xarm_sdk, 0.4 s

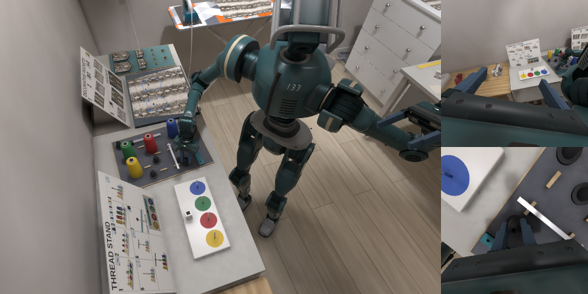R 352 -269 29, 23 9 -97, 40 -92 1, 26. L 172 386 550, 78 -54 -33, -63 -68 -38, 110. Base. Camera 830 314 1080, -48 -38 -79, -63 77 1
right.set_servo_cartesian([352.5, -268.9, 28.9, 179.6, -14.4, 23.8])
right.set_gripper_position(198)
left.set_servo_cartesian([172.0, 385.6, 549.6, -130.8, -59.9, -87.9])
left.set_gripper_position(850)
base.move(0.0, 0.0, 0.0)

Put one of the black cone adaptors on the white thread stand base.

right.set_servo_cartesian([353.1, -267.7, 33.9, 179.6, -14.5, 23.8])
right.set_gripper_position(0)
base.move(-0.1, 0.0, 0.0)
